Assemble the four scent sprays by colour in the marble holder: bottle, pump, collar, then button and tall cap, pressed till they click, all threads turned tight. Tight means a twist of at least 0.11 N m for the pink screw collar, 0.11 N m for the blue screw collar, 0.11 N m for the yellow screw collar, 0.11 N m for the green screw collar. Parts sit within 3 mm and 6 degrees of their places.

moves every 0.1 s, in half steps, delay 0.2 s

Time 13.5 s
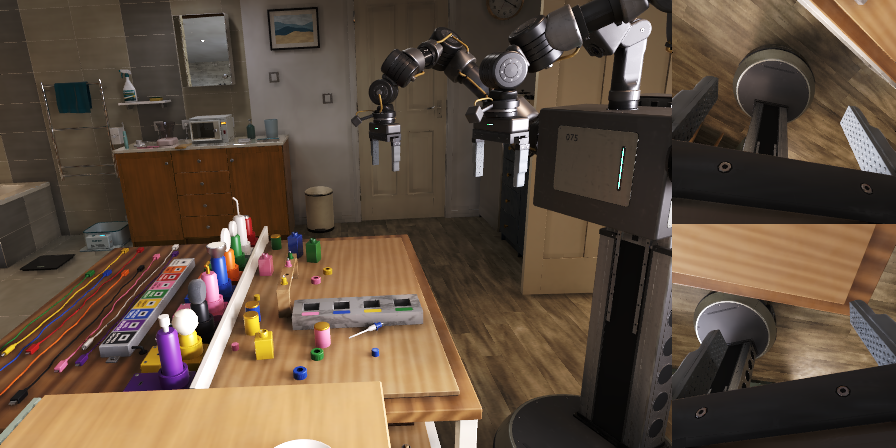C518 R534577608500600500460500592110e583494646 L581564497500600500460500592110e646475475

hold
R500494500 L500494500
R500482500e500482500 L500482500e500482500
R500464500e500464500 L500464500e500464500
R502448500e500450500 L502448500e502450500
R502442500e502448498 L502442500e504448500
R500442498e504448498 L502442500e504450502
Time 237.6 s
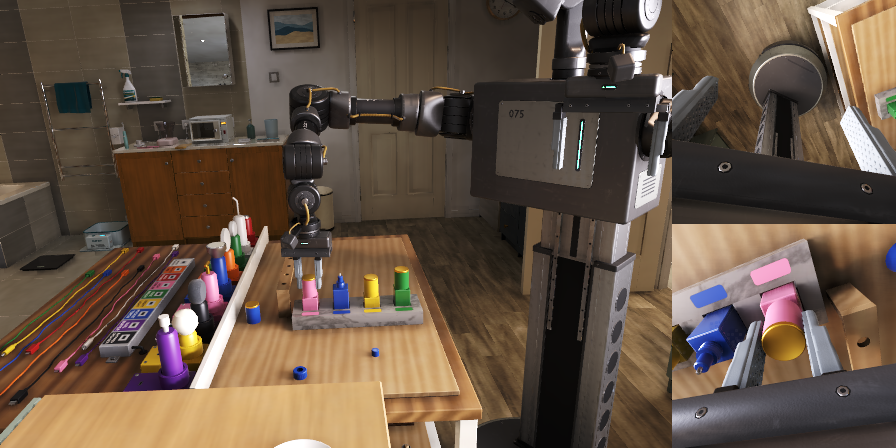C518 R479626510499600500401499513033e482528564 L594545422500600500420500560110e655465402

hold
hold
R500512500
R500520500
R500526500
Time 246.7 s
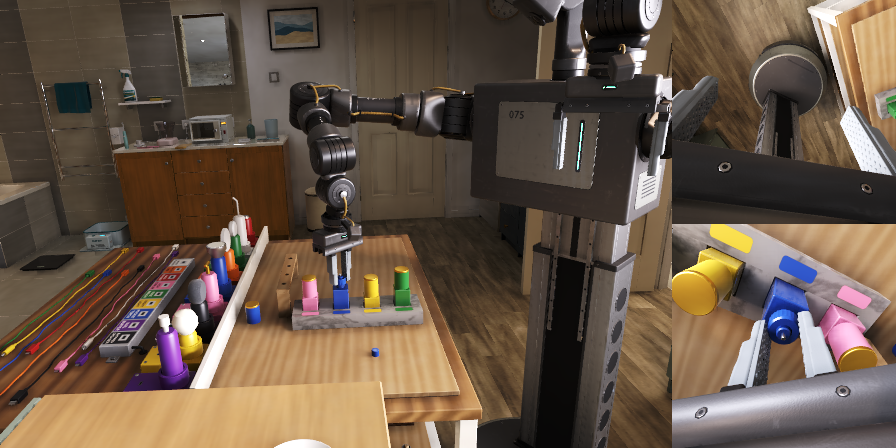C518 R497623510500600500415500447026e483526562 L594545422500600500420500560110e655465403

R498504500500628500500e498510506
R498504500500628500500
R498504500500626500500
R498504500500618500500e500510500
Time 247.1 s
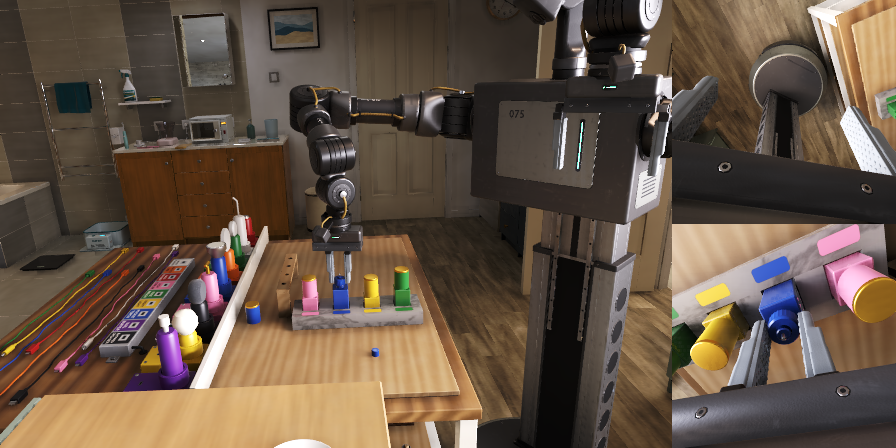C518 R497623510500600500403500526026e482528563 L594545422500600500420500560110e655465402

R498504500500582500500
hold
hold
hold
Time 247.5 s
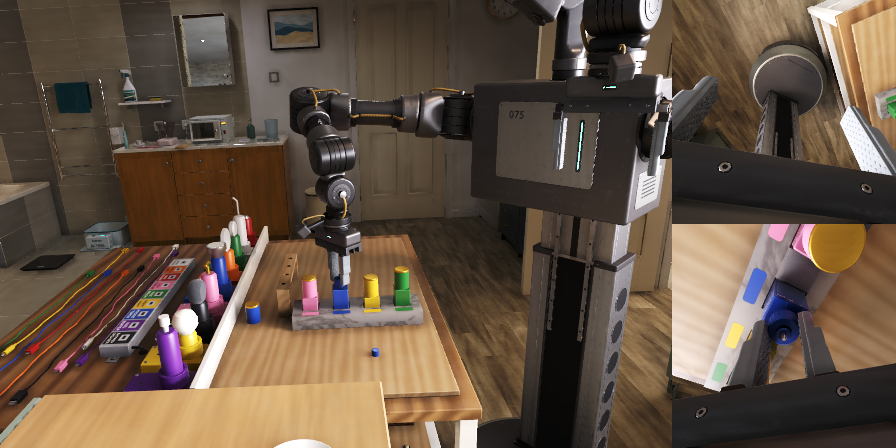C518 R497623510500600500438500579026e482529563 L594545422500600500420500560110e655465403

R500504500500498502510
R500504500500488502509
R500504500500452500500
R500500500500410500500
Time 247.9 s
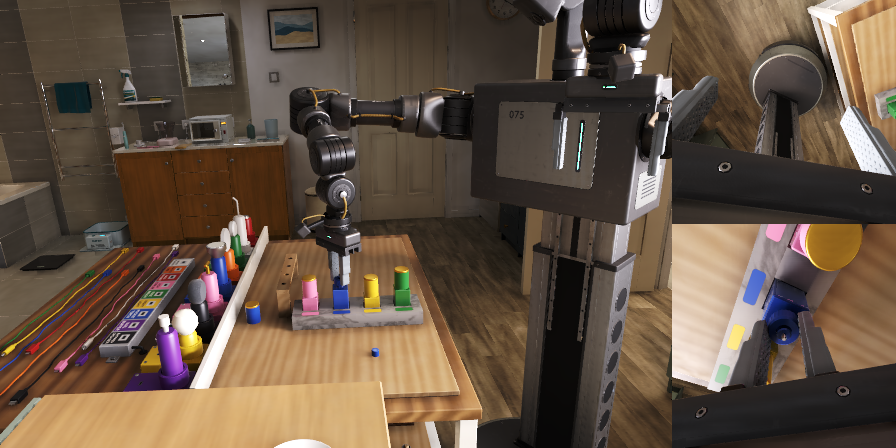C518 R497623510500600500438500579033e482529563 L594545422500600500420500560110e655465403

R502498500500384500500e500488500
R502498500500376500500
R500498500500374500500
R500500500500374500500e502490494
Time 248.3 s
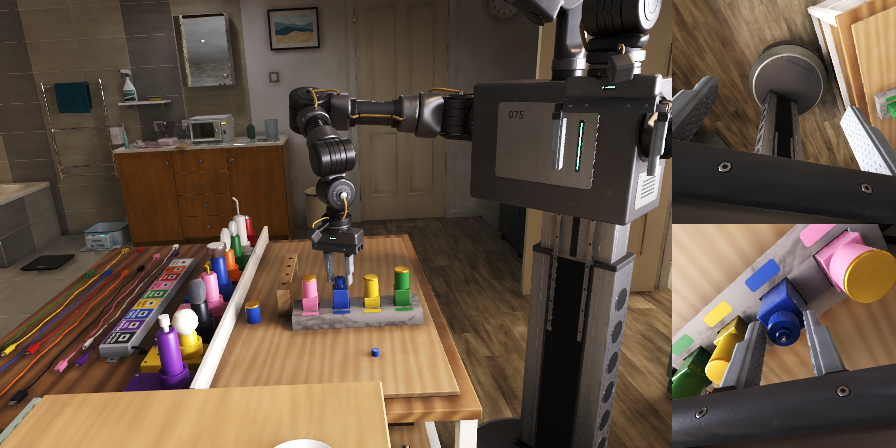C518 R497624510500600500406500533035e482529563 L594545422500600500420500560110e655465403

R500500500500374500500
R500500500500376500500
R500500500500374500500e500490498
R500500500500374500500
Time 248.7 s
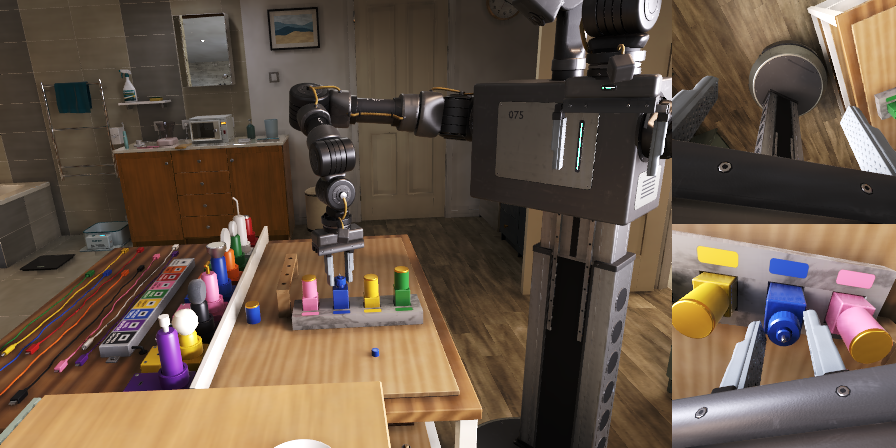C518 R497624510500600500412500453035e483527562 L594545422500600500420500560110e655465403

R500500500500374500500
R500500502500376500500e502490494
R500500500500376500500
R500498500500376500500
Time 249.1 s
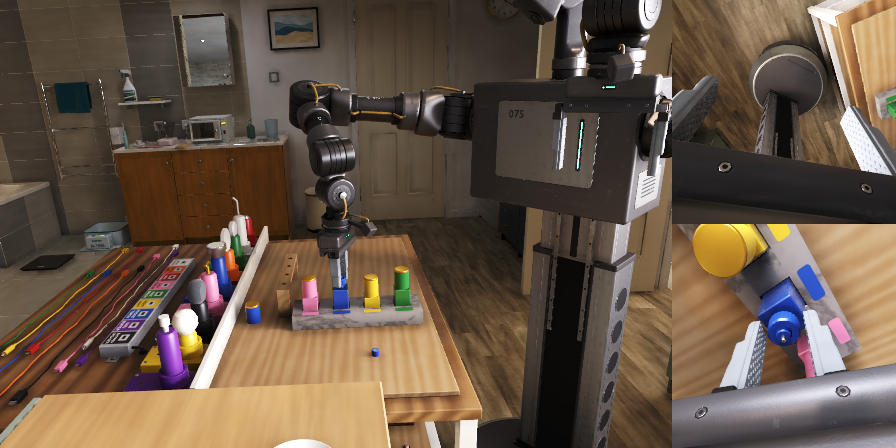C518 R497624510501600500474500403035e483525561 L594545422500600500420500560110e655465402

R502500500500376500500e502488492
R500500500500376500500
R500500500500376500500e498506506
R500500500500376500500
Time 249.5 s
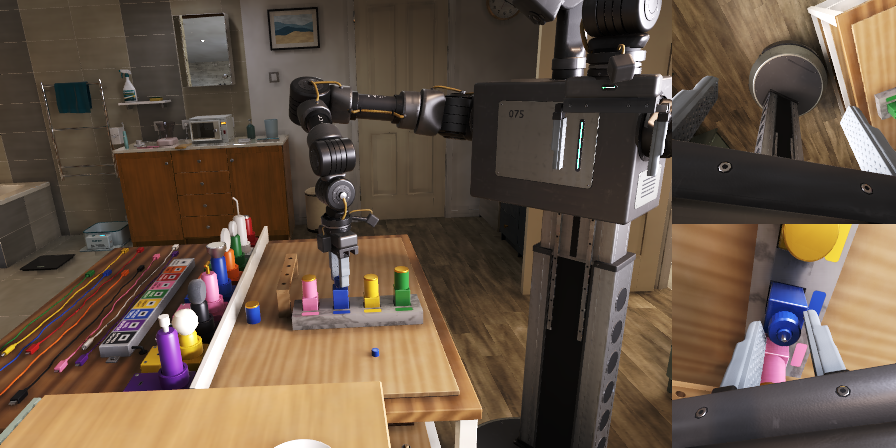C518 R497624510500600500553500415035e483523560 L594545422500600500420500560110e655465402

R500500502500374500500
R500498500500374500500
R500498500500376500500
R500500498500376500500e502486494
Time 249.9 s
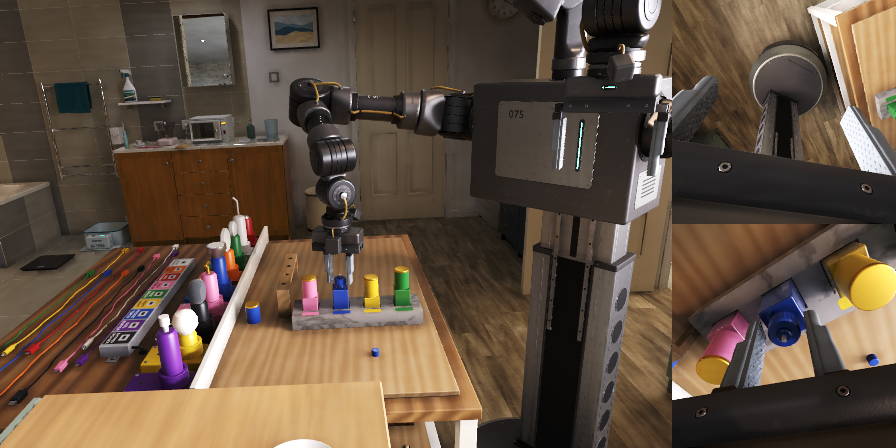C518 R497624510500600501598500480035e483524560 L594545422500600500420500560110e655465402

R500500500500376500500e500502500
R500500500500374500500
R500500500500374500500
R500500500500376500500
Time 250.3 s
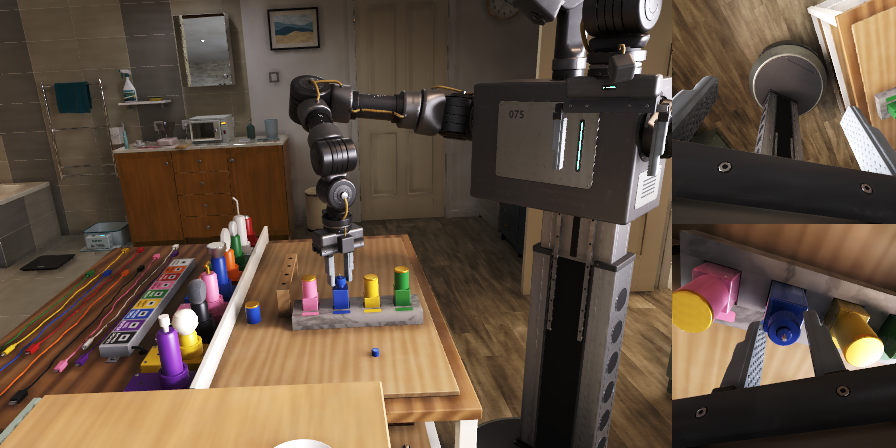C518 R497624510499600500582500557035e483523560 L594545421500600500420500560110e655465402

R500500500500376500500
R500500500500382500481
R500500500500416500500
R500500500500464500500
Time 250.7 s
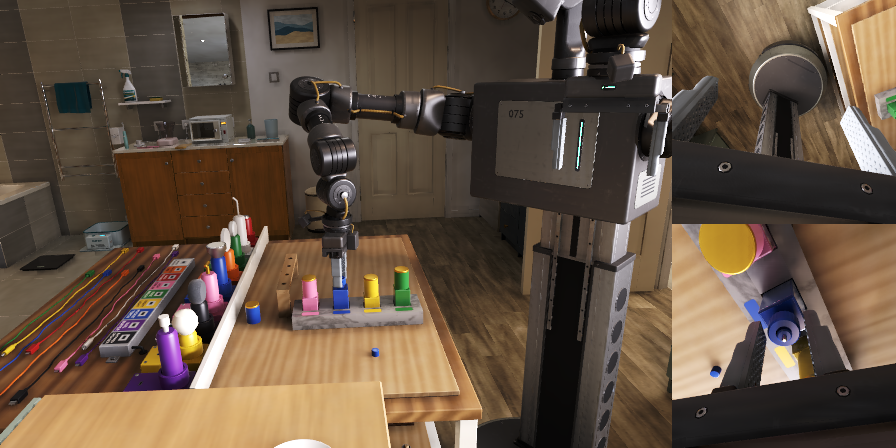C518 R497624510499600500515500599035e483523560 L594545422500600500420500560110e655465402

R500500500500532500500
R500500500500586500500e500502498
R500500500500618500500
R500500500500626500500
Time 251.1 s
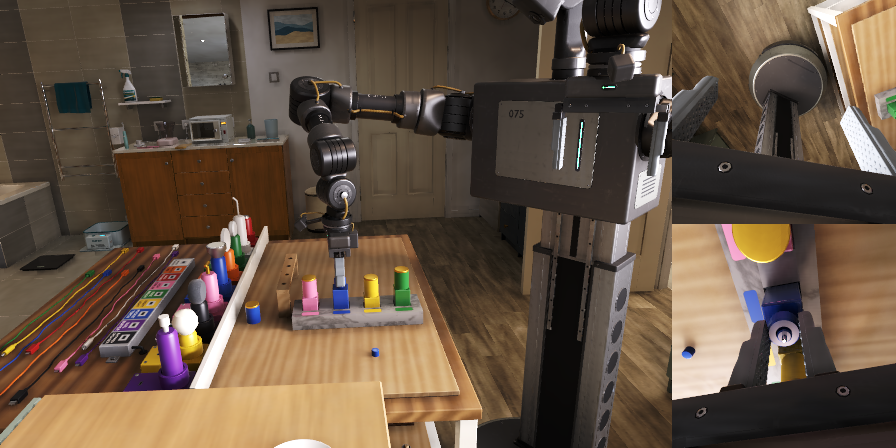C518 R497624510499600500495500600026e483523561 L594545422500600500420500560110e655465402

R500500502500626500500
R500500500500626500500e498508504
R500500500500626500500
R500500500500628500500
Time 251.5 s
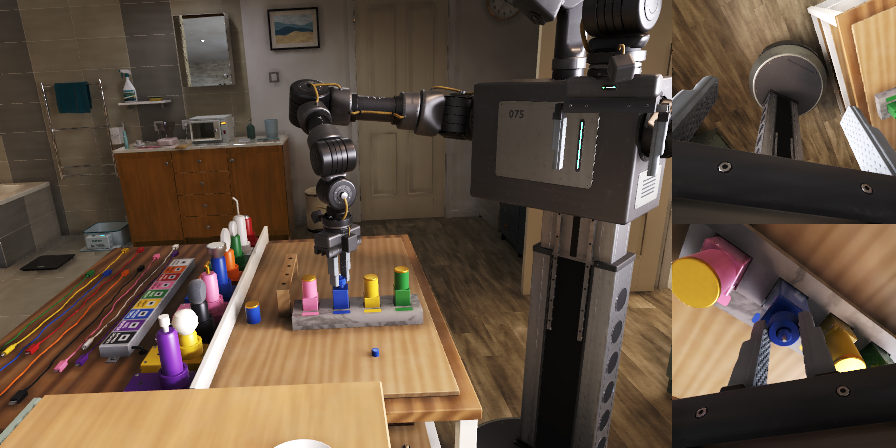C518 R497624510500600500574500567026e483525561 L594545422500600500420500560110e655465402

R500500500500628500500e500506502
R500500500500626500500
R500500500500626500500
R500500500500626500500
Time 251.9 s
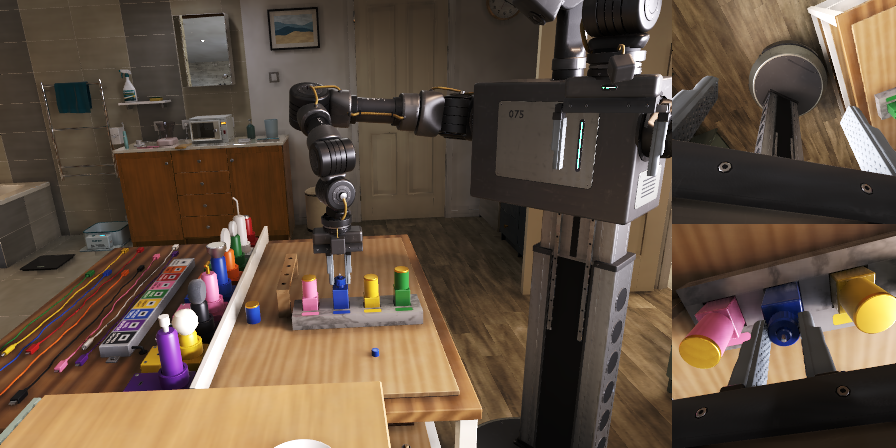C518 R497624510500600501599500490026e483526562 L594545422500600500420500560110e655465402

R500500500500626502500e498508506
R500500500500626502500
R500500500500626502500
R500500500500628500500e500504502
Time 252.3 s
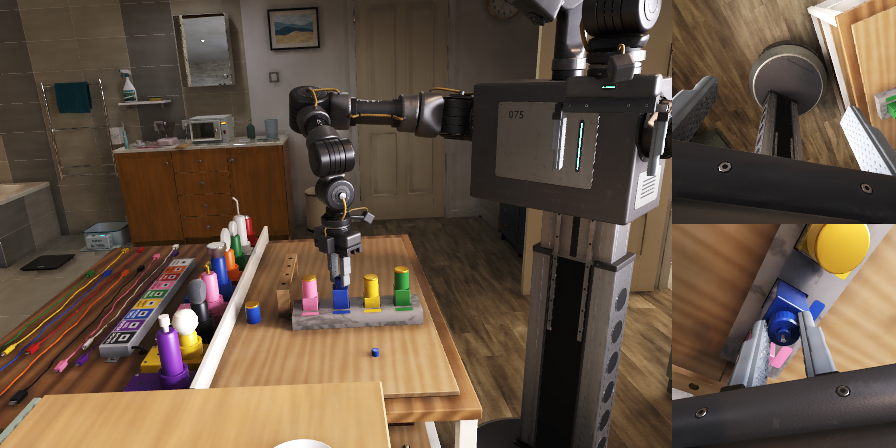C518 R497624510501600501560500420026e482528562 L594545422500600500420500560110e655465403

R500500500500626500500
R500500500500626500500
R500500500500626502500
R500500500500628502500
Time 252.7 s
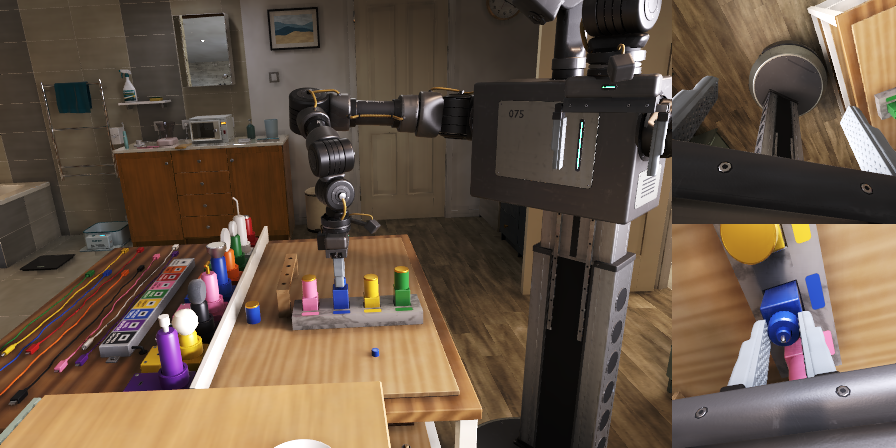C518 R497624510501600500482500402026e482529563 L594545422500600500420500560110e655465402

R500500500500626500500e500504502
R500500500500626500500
R500500500500626500500e500486498
R500500500500628500500
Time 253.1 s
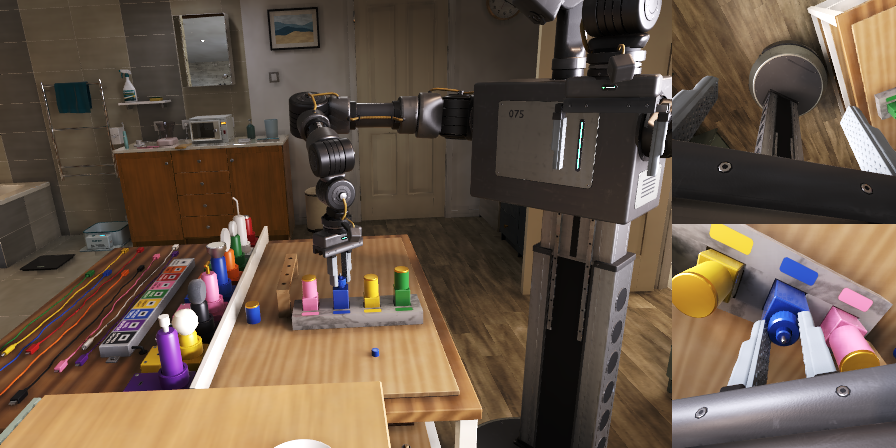C518 R497624510501600500416500446026e482532564 L594545422500600500420500560110e655465402

R500500500500628500500e500490498
R500500500500626500500
R500500500500626500500
R500500500500618500500
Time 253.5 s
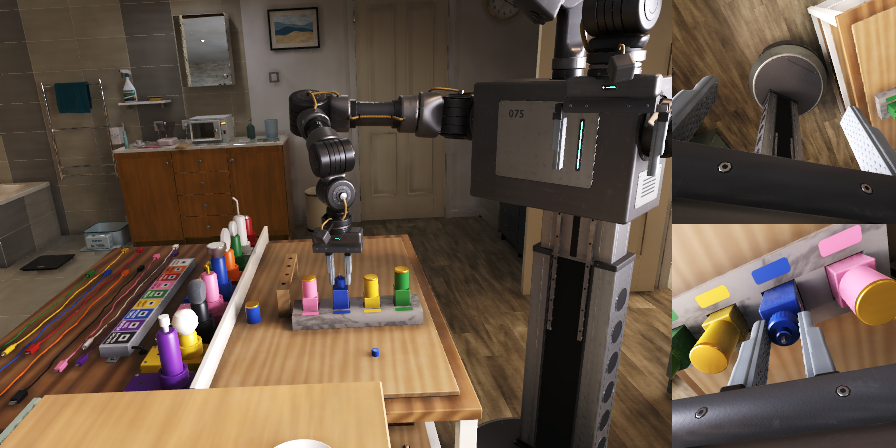C518 R497624510500600499403500526026e482531564 L594545422500600500420500560110e655465402

R500500502500580500500
R500500502500538500500
hold
R500500500
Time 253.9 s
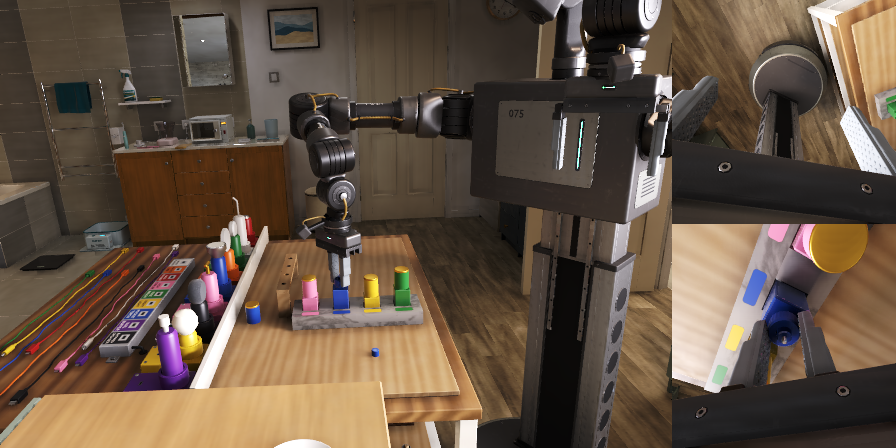C518 R497624510500600499439500579026e482532564 L594545422500600500420500560110e655465402

hold
R500500500502498500510
R500500500500494500509
R500500500500468500500
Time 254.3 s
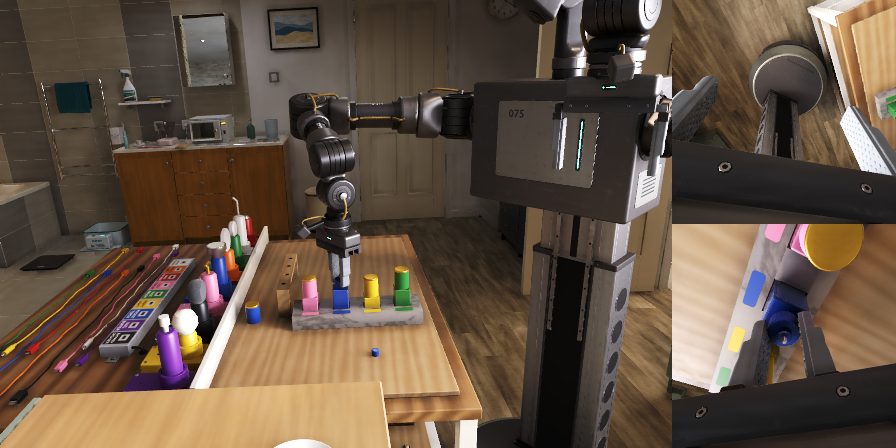C518 R497624510500600499440500580026e482532564 L594545422500600500420500560110e655465402

R500500500500428500500e500492500
R500500500500394500500
R500498500500378500500e502486492
R500498500500374500500
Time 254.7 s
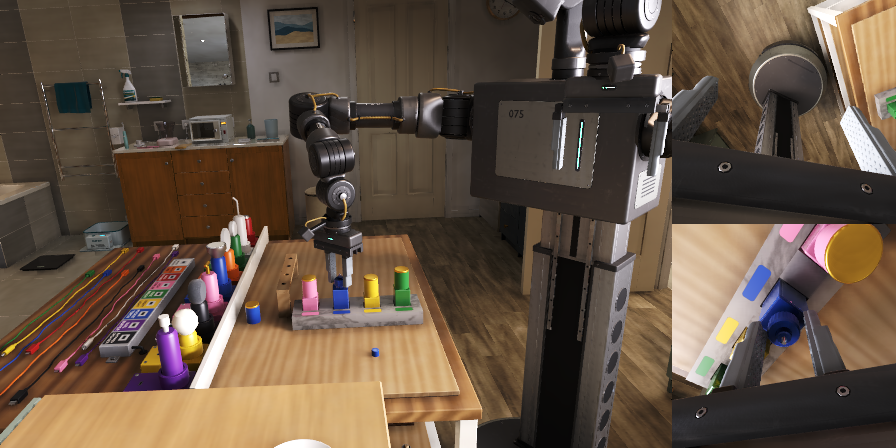C518 R497624510500600499425500566035e482532564 L594545422500600500420500560110e655465402

R500500500500376500500
R500500500500374500500e500490498
R500500500500376500500
R500498500500374502500
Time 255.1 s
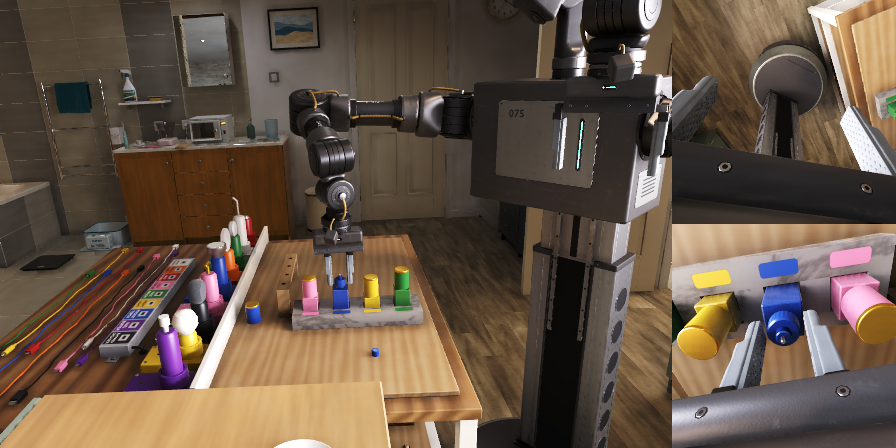C518 R497624510501600500402501482035e482530564 L594545422500600500420500560110e655465402

R502500500500374500500e500490498
R502500500500374500500
R500500500500376500500
R500500500500374500500e500488498
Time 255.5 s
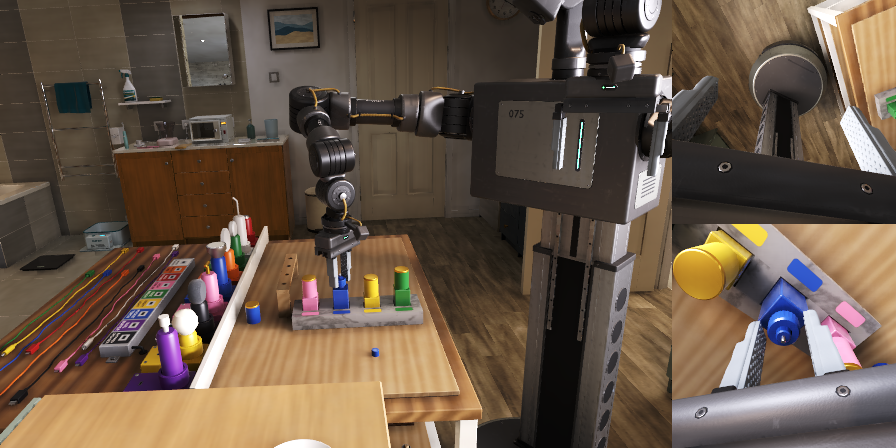C518 R497624510501600500446500416035e482528563 L594545422500600500420500560110e655465402

R500500500500374500500
R500500502500374500500
R500498500500374500500e500488498
R500498500500376500500
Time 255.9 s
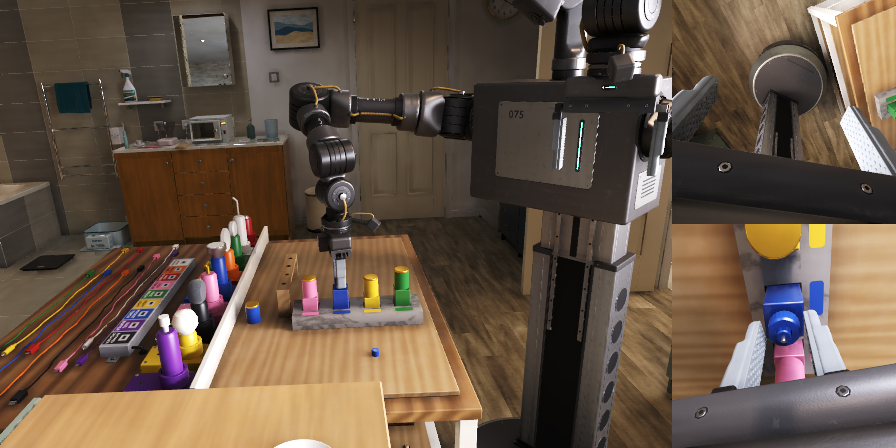C518 R497624510500600500524500403035e483526562 L594545422500600500420500560110e655465402

R500500500500376500500
R500502500500376500500e502490494
R500500500500376500500
R500498500500376500500
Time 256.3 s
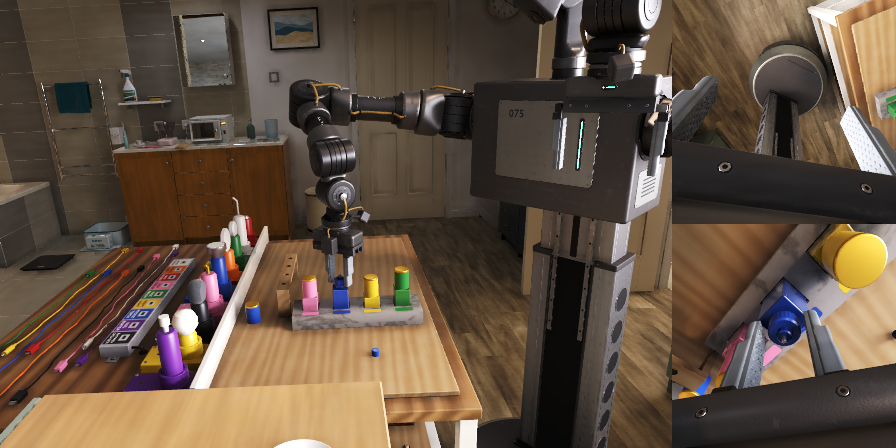C518 R497624510500600501588500452035e483525561 L594545422500600500420500560110e655465402

R500498500500376500500e500500502
R500500500500376500500
R500500500500374500500
R500500500500374500500
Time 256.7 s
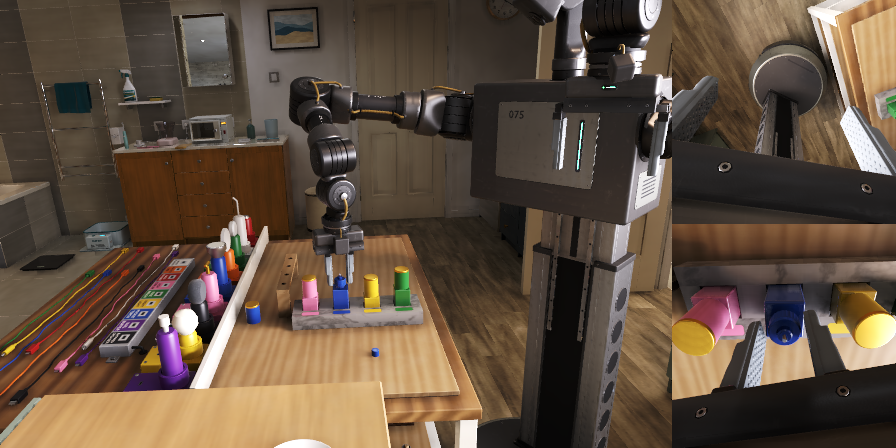C518 R497624510500600500595500530035e483523560 L594545422500600500420500560110e655465403

R502500500500374500500
R502500500500376500500
R500500500500376500500
R500500500500398500481
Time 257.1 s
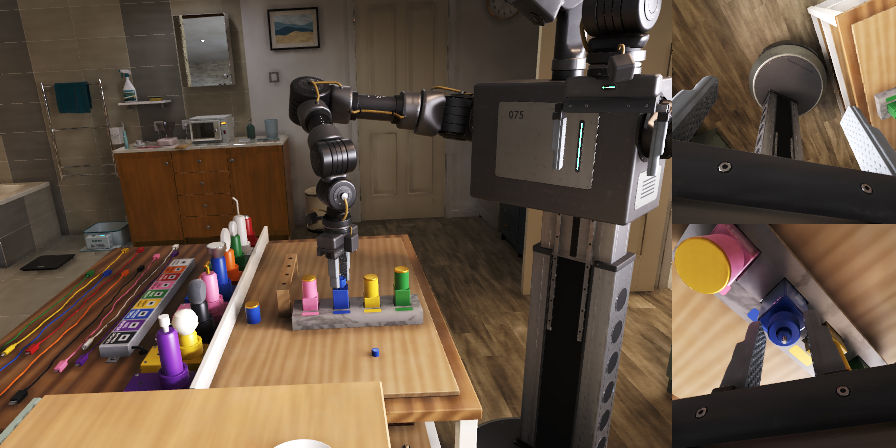C518 R497624510499600500543500591035e483523560 L594545422500600500420500560110e655465403

R500500500500438500500
R500500500500500500500
R500500500500562500500e500500498
R500500500500604500500
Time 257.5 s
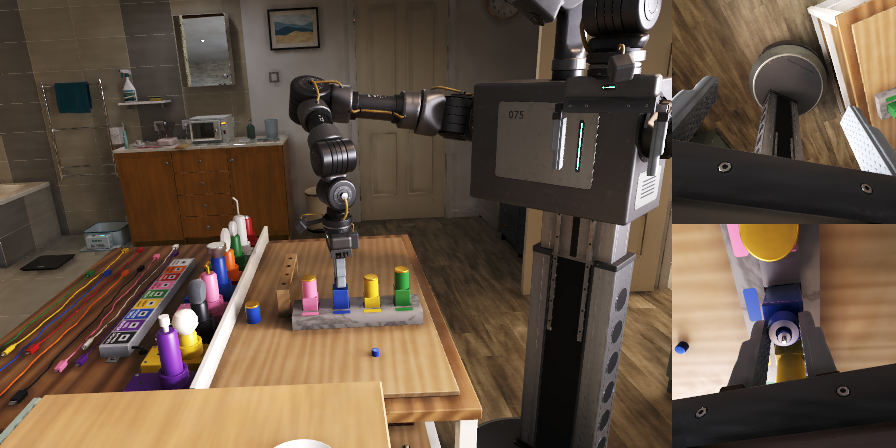C518 R497624510499600499487501599026e483523560 L594545422500600500420500560110e655465403

R500500500500622500500
R500500502500626500500
R500500502500626500500e498508506
R500500500500628500500
